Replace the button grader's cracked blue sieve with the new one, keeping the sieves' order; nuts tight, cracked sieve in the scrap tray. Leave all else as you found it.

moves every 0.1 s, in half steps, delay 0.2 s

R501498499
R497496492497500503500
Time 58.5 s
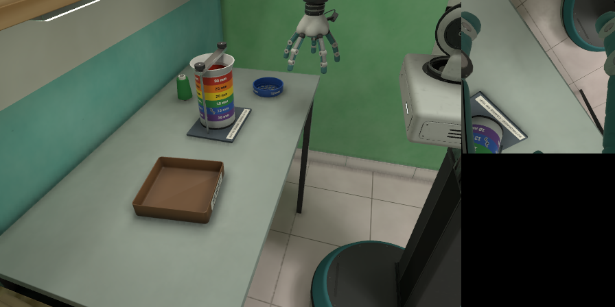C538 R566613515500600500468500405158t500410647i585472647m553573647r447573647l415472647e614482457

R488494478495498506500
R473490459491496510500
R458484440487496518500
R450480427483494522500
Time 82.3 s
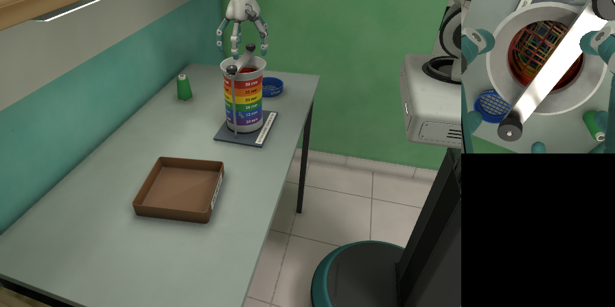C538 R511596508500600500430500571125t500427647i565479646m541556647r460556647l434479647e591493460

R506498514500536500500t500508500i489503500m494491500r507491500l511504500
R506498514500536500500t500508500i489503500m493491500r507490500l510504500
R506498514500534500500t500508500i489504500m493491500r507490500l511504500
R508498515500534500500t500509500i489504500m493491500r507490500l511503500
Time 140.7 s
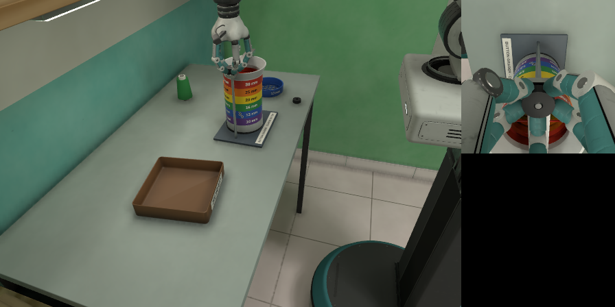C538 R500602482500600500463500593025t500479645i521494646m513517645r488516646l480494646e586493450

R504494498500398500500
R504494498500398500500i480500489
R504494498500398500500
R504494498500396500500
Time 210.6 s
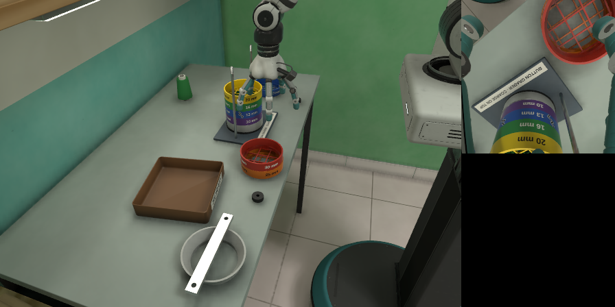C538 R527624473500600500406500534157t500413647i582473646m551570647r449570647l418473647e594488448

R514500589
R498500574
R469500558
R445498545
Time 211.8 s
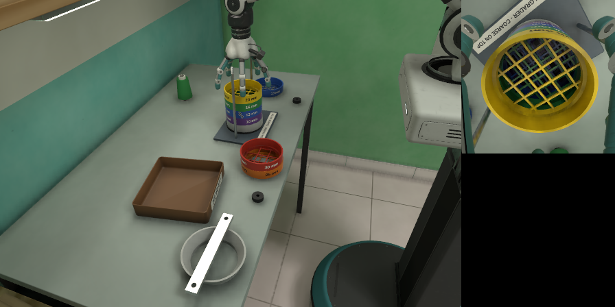C538 R508624503500600500406500534157t500413647i582473646m551570647r449570647l418473647e581501463

R501514501t500501500i498500500m499498500l501501500
R499532501t500502500i496501501m497497501r502498501l503502501
R499546501t500511503i484505504m490487504r509488504l515505504
R501552501t500501500i501500500m499500500r501499500l501500500
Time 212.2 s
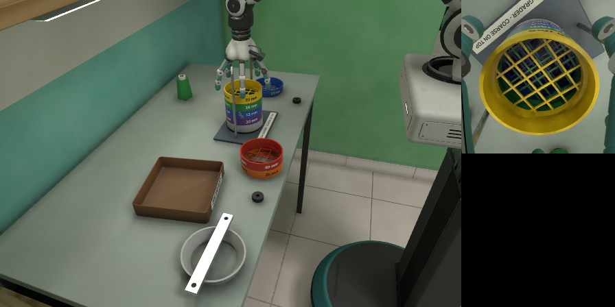C538 R508627503500600500406500534155t500414647i580474647m550569647r449570647l419474647e580503464

R503546500t500505501i493503502m495493502r504494502l507502502
R503534500t500495498i507498498m504505498r496505497l494498497
R503518500t500497498
hold
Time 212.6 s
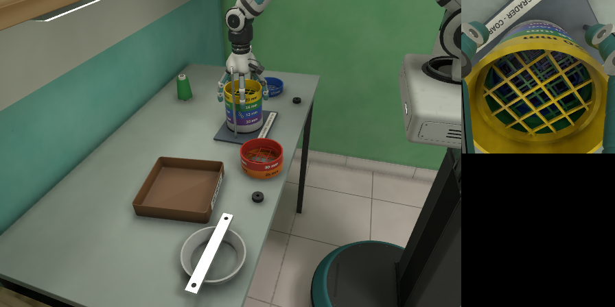C538 R508636504500600500406500534142t500420648i574476649m545563649r454564649l425476649e576507466

Rm502503499l497499499
hold
Rt500505500i499500499m500499499r501499500l502501500
Rt500509500i496501499m498496499r503496500l506502500
Rt500511500i493502500m496494500r505493500l509503500
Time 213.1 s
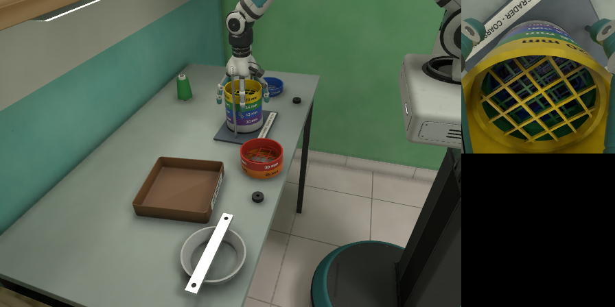C538 R508638504500600500406500534152t500416646i580474647m549568647r450568647l420474646e576508466

Rt500509500i491503500m494492500r506492500l510503500
Rt500506500i490503500m494492500r506491500l510503500
Rt500505500i489503500m493491500r506491500l510503500
Rt500504500i495502500m497496500r503496500l505502500
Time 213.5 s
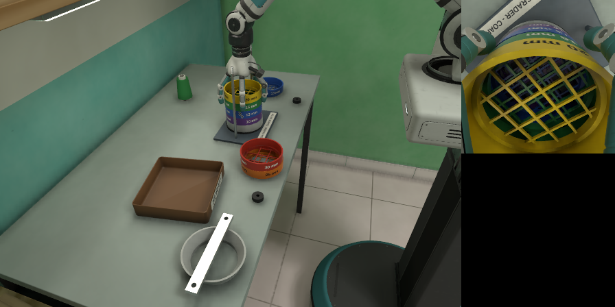C538 R508638504500600500406500534129t500429646i570477647m543559647r457559647l432478647e576508466

Rt500499501i492503501m495493501r504495501l507503501
Rt500511502i476508500m485480500r514481500l524508499
Rt500523501i461513496m476467496r524468496l539513495
Rt500527498i457514493m474464493r526465493l543515492
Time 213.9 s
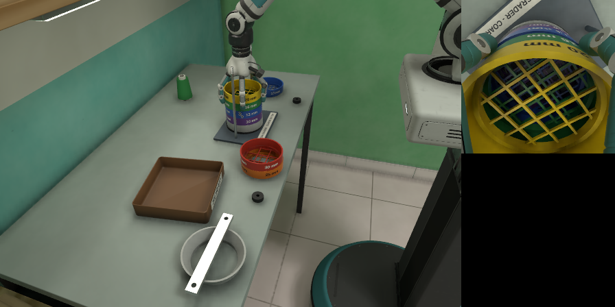C538 R508638504500600500406500534125t500429647i567478646m542557646r459556647l434478647e576508466

Rt500527498
hold
Ri457514493
hold
R503496500
R504484498
R508470497
R521466492
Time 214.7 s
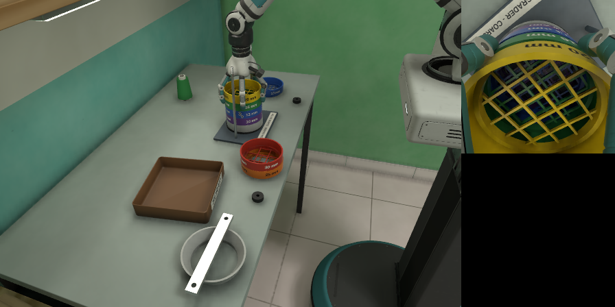C538 R508637504500600500406500534122t500430647i566478647m541556647r460555647l435478647e576508466

R538474486
R558486475
R576496467
R586500462
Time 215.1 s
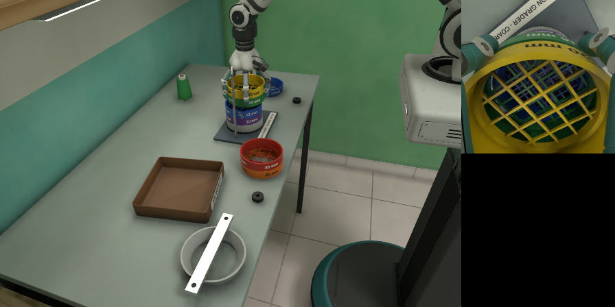C538 R512632502500600500406500534122t500430647i566478647m541556647r460555647l435478647e580503464

R582500458
R560502452i456513493m475464493l542514492
R535502448
R507502433
